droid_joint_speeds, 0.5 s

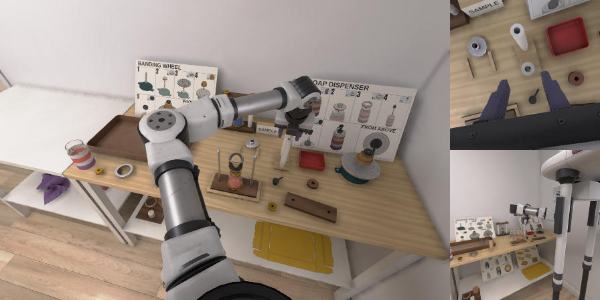R joints -41 97 89 95 100 76 -52, 853 -70 185, 36 -2 -93, -7 -100 0, 48. Torso joints 665. Base. Head 13 44. Camera 250 19 661, 70 17 -69, 23 -97 0

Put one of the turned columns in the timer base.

[0.11, -0.11, 0.12, -0.16, 0.11, -0.11, 0.03, 0.57, 0.000, 0.000, 0.000, 0.000, 0.00, 0.00]
